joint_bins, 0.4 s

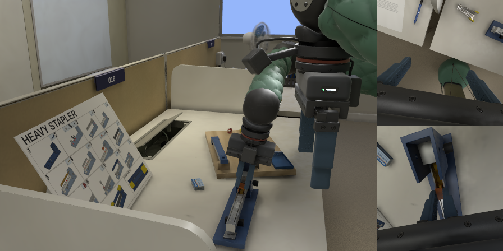R joints 101 33 -99 117 -93 83 1, 680 -17 78, 17 -2 -99, -98 12 -17, 12. L joints 110 69 -81 120 -69 110 -125, 589 372 310, 0 0 -100, 0 -100 0, 110. Torso joints 459. Camera 678 847 500, 16 -94 -30, -99 -16 0

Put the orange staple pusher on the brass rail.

126 128 129 126 132 128 126 19 128 128 128 128 128 128 128 255 128
